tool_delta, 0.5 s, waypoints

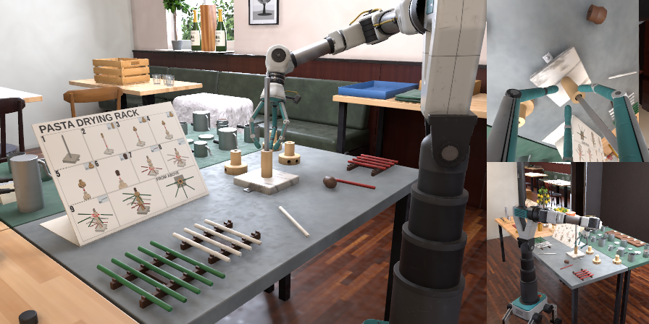R 75 356 1331, -12 91 -40, -26 -42 -87, 47, tips 0 -29 199, 27 15 199, -25 15 199. Base. Camera 470, 0 29 96, 100 1 0

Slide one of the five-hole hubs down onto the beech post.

R373441488549501499505t500497501i502501501m497501500 B500500500
